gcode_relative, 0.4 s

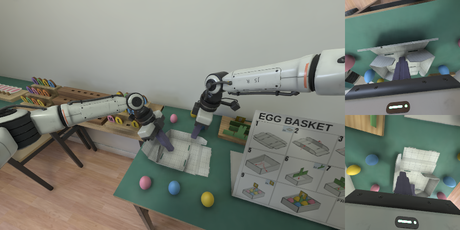R 542 -6 70, 3 17 -98, -99 12 -1, 0. L 494 91 19, -6 -51 -86, 99 -12 1, 0. Base. Camera 149 16 506, 75 14 -64, 19 -98 0

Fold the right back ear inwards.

T1 G91 G1 X41.4 Y-36.0 Z-25.6
